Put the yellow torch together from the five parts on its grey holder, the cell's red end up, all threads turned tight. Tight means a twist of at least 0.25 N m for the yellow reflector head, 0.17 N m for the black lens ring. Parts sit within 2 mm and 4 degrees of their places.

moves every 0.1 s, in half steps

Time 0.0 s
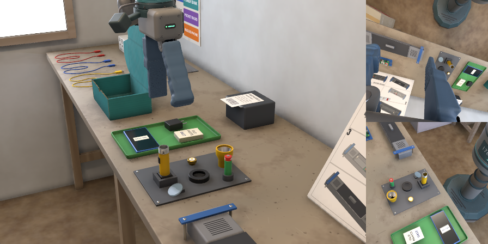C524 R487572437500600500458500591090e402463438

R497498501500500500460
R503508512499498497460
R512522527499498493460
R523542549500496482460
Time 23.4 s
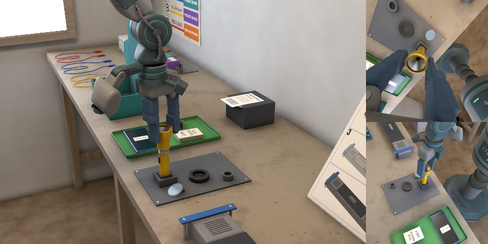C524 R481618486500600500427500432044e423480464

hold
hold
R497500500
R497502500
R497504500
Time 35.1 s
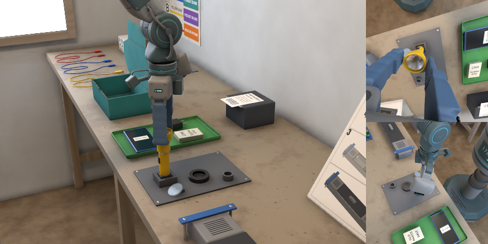C524 R486619495500600500515500599052e426484469

R473498496500382502500
R475496490502382500500
R476498484502380501500
R480498482500380500500
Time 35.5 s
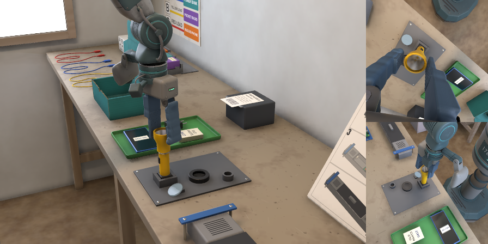C524 R480620493500600500424500565052e424482468

R485498478499382501500
R490498475498382501500
R496498474500382500500
R500498474500382502500
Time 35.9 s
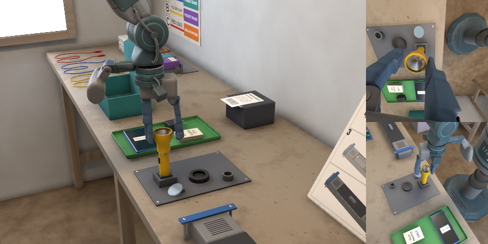C524 R479620489500600500400500494052e423480466

R506496474500380502500
R512498479500380500500
R516498484500380500500
R518498489500390500500
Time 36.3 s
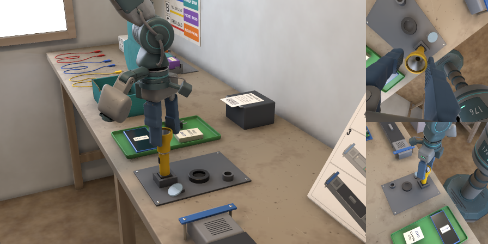C524 R482620484499600500451500413052e425481463

R511498495499432498500
R504498498499476498500
hold
hold
R497496499500500500500
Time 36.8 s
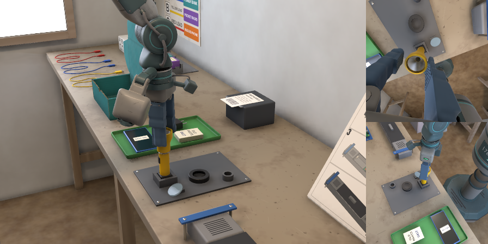C524 R483620484500600500470500405052e426482463

R498496501500500500488
hold
hold
R497498499
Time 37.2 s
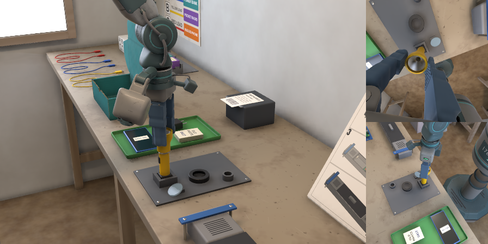C524 R483619484500600500470500405044e426481463

R496498499500512500500
R489500504500554500495
R482500509500596500500
R480500515500616500500
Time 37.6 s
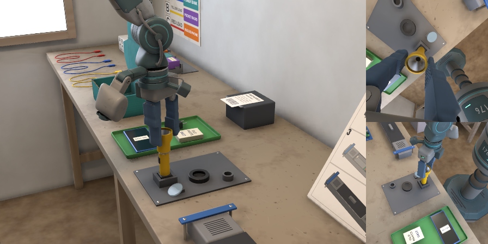C524 R481619485500600500429500430043e425481463

R484500518498620501500
R488500521499620502500
R494500522502620501500
R499500522502620500500
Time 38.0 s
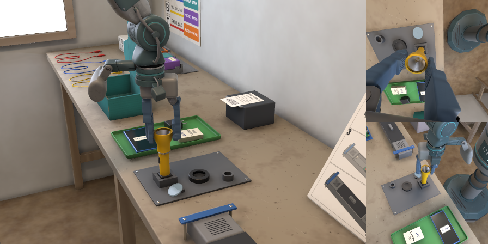C524 R480620490500600500401500512043e424481466

R504500522502618500500
R509500520502618500500
R513500518502620499500
R516500513502620499500
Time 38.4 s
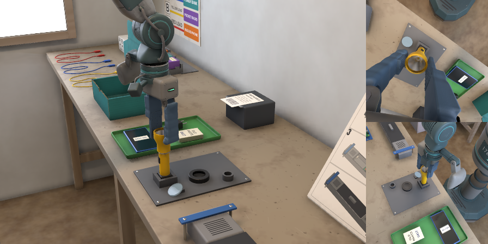C524 R482620494500600499447501585043e425482468

R521500509501620498500
R522500504501620498500
R523500499500620498500
R520500494500618498500
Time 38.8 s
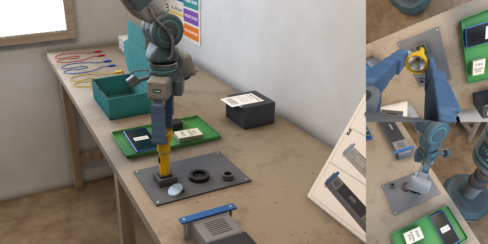C524 R487620495499600499533501594043e427485469

R518500490502618498500
R516498483501620497500
R514500482499620498500
R509500479498620499500
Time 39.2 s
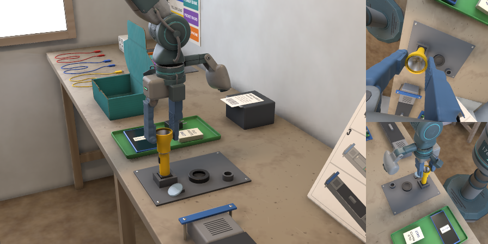C524 R490620491499600500594501534043e429486467

R503498477499620497500
R498498475499620498500
R494500476498620500500
R489500478498620500500
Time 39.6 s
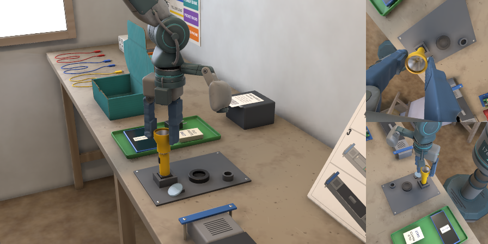C524 R490620487500600501585501447043e429485464

R485500483498608501500
R490498490497564500500
R495498496497522500500
hold
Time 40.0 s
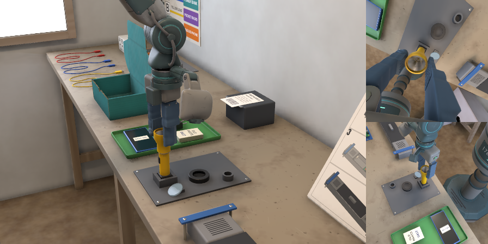C524 R488620485500600500557500418043e428484463

hold
R498498499498500499510
R498498499498500499508
hold
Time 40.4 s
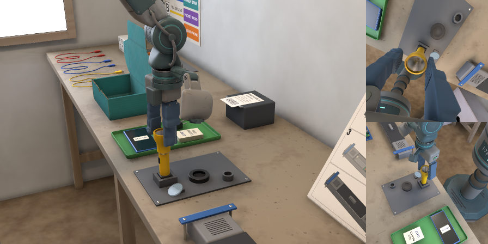C524 R489620485500600500557500418052e428484463

R497498500
R499498502500488500500
R505496506500448500500
R512496511500410500500
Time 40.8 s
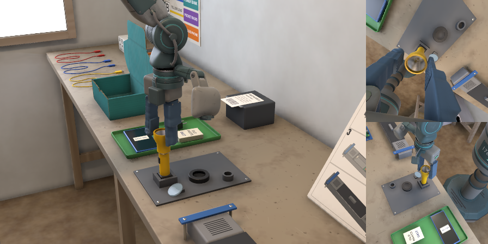C524 R489620486500600500576500436051e428484464

R511498517500392500500
R508498519500390500500
R502498521502390499500
R498496523502388500500
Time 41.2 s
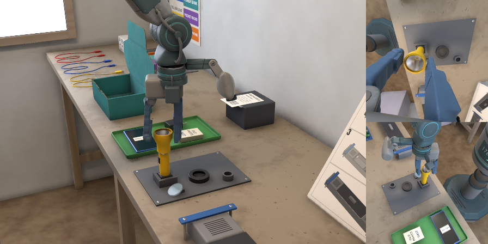C524 R491620490500600500599500512051e429486466

R492496522502388500500
R487498521500390500500
R483498516500390500500
R479498514502390501500
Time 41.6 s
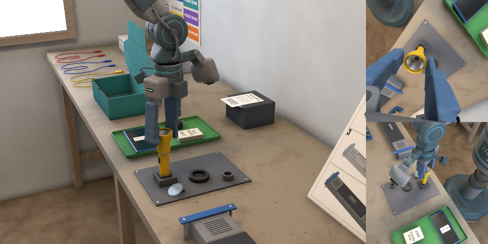C524 R489620494500600499558501582051e428486468

R477498510501390502500
R478498505503390501500
R475498501503388501500
R476496496500388500500
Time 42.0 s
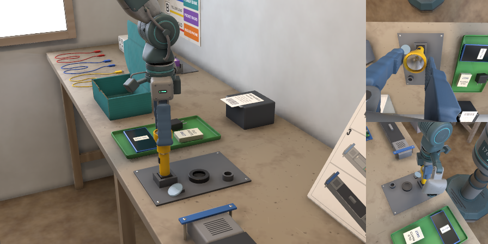C524 R484620495500600500478500598051e426484469

R475496491500390500500
R477498486500390500500
R481498482501390503500
R486498479500390503500
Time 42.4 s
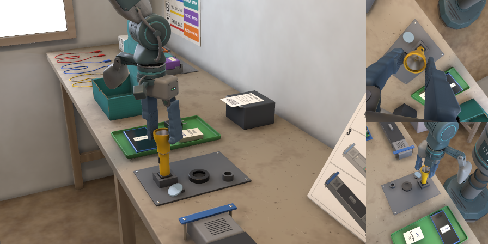C524 R480620492500600500414500550051e424482468

R491498477500388500500
R494498476500388500500
R499496476500390500500
R504498476500390500500
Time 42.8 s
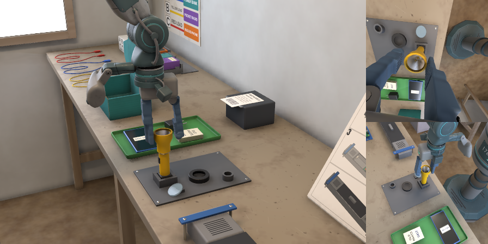C524 R479620488500600501405500470051e424480465

R508498479500390500500
R512498483500400500500
R509498491498438499500
hold
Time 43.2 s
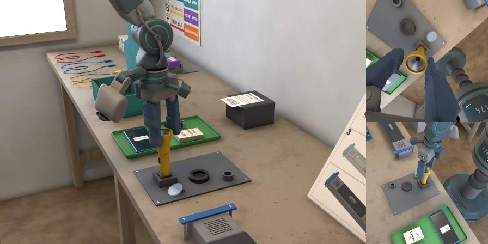C524 R482620485500600500437500422051e425481463

hold
R498498501500502500500
hold
hold
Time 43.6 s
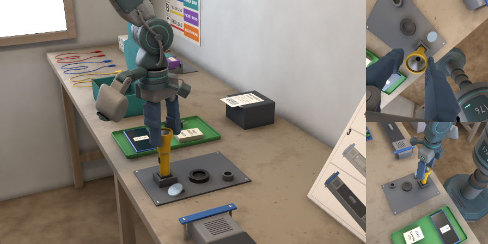C524 R482620485500600500437500422051e425481463

R497496500
R497496500500500500487
hold
hold
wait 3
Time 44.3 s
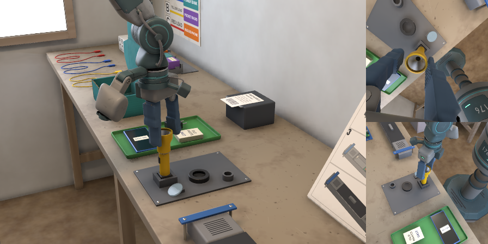C524 R481620485500600500437500422051e425481463

hold
hold
hold
hold
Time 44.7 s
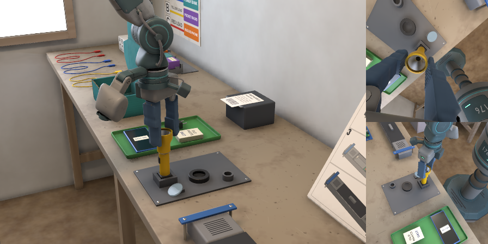C524 R481620485500600500437500422044e425481463

R496498501500514500493
R491498508500554500504
R488500513500592500500
R490500518500608500500
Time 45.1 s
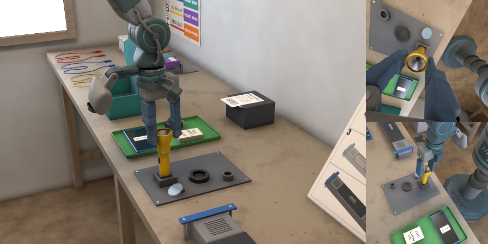C524 R480620487500600500408500460044e424481464

R494500519500610500500
R498500520500610500500
R502500520502610500500
R506500520502610500500
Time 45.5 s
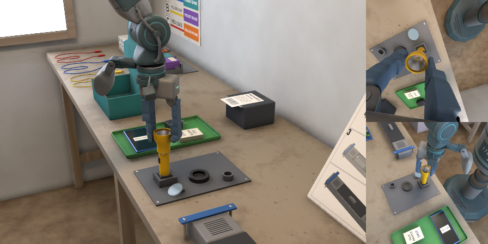C524 R480620491500600499405500530044e424481467

R510500518502610499500
R513500516502610499500
R515500511502610499500
R518500506501610498500
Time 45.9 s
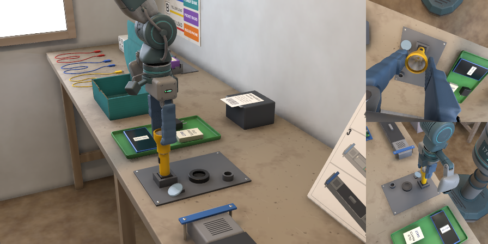C524 R483620494499600499457500590044e425483469

R519500502501610498500
R521500499500610498500
R520500495500610498500
R519500491500610498500
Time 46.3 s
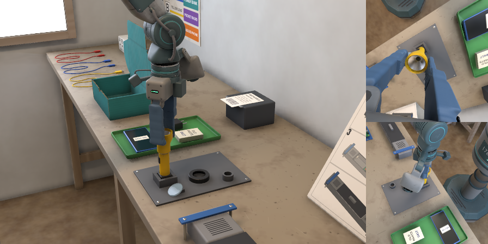C524 R488620494499600500546501589044e428485468

R516500487499610498500
R513500484499610498500
R509500480499610499500
R504498479499610497500
